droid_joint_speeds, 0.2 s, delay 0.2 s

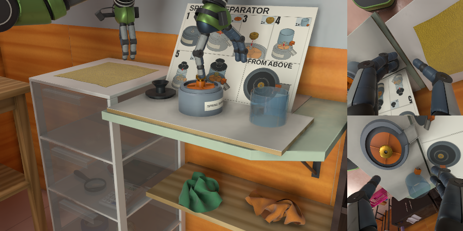R joints -18 54 29 7 -111 23, 687 -32 142, 19 -8 -98, 98 -4 20, 108, tips 0 -63 146, 12 62 146, -12 62 147. L joints -2 15 93 -39 -96 -111, 573 273 137, 0 0 -100, 26 97 0, 32, tips 0 25 145, 12 -24 147, -12 -24 146. Torso joints 752. Camera 88 -741 354, 50 79 -35, 84 -54 -2

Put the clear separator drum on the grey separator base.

[-0.03, 0.01, -0.06, -0.88, 0.13, -1.37, 0.14, 0.000, 0.000, 0.000, 0.000, 0.000, 0.000, 0.000, 0.000, 0.000, 0.00, 0.00, 0.00, 0.00, 0.00, 0.00, 0.74, 0.000, 0.000, 0.000, 0.000, 0.000, 0.000, 0.000, 0.000, 0.000, 0.000]
